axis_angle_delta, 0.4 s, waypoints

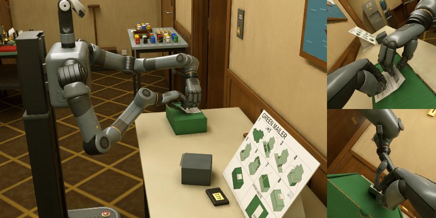R 563 32 906, 58 20 -79, 77 16 61, 6, tips 17 37 122, 25 59 123, 6 60 124, -13 57 121. L 616 54 902, -10 -2 -99, -14 99 -1, 0, tips 17 -43 123, 24 -55 125, 6 -50 124, -13 -51 121. Base. Camera 242 -1781 1605, 12 93 -36, 99 -14 -2

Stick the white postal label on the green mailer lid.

right position: 0.0 0.0 0.0; gripper: 0.7; thumb: 0.0 -0.1 0.0; index: 0.0 0.0 0.0; middle: 0.0 0.0 0.0; ring: 0.0 0.0 0.0
left position: 0.0 -0.2 -1.7; rotation: -0.67 -0.67 0.32 0.1; gripper: 0.0; thumb: 0.0 -0.3 -0.1; index: 0.0 0.3 -0.1; middle: 0.0 0.0 0.0; ring: 0.0 0.0 0.0
base: 0.0 0.0 0.0
